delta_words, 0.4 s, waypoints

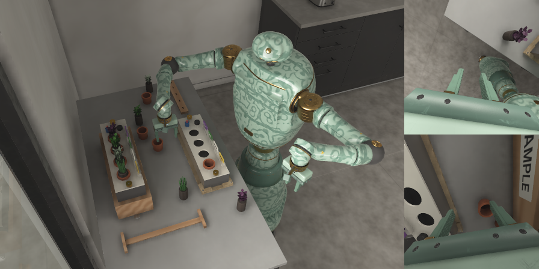R -172 1311 1235, 0 100 0, -94 0 -33, 80. L 361 1196 865, 1 100 0, -60 0 80, 38. Base. Camera 1438, 0 72 69, 100 0 0

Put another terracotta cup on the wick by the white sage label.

R left 56 down 40 away 40 tipaway 0 L right 0 B500500500
